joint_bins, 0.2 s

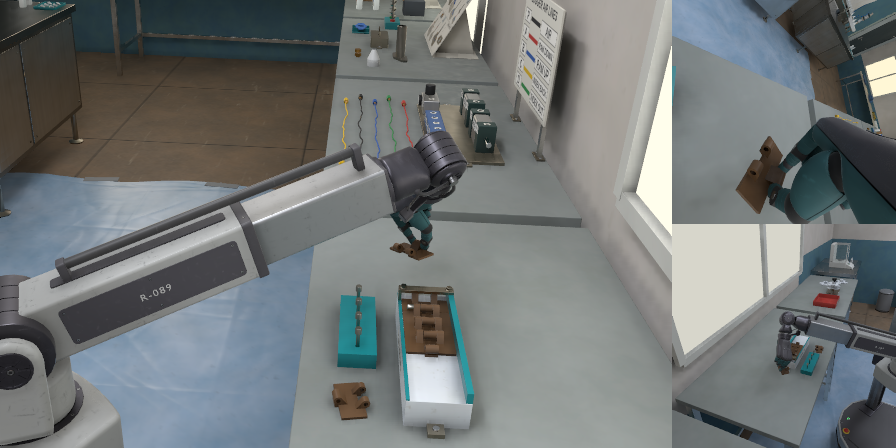R joints 39 107 194 35 -95 -110, 643 -349 972, 33 -25 -91, 36 93 -12, 0, tips 15 35 121, 16 63 122, 7 33 71, -8 28 64, -17 31 56. Torso joints 479. Base. Camera -465 -793 1583, 78 44 -44, 50 -86 4

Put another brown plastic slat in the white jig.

129 133 114 119 141 149 1 128 128 128 128 128 128 128 128 128 128 128 128 128 128 128 128 128 128 128
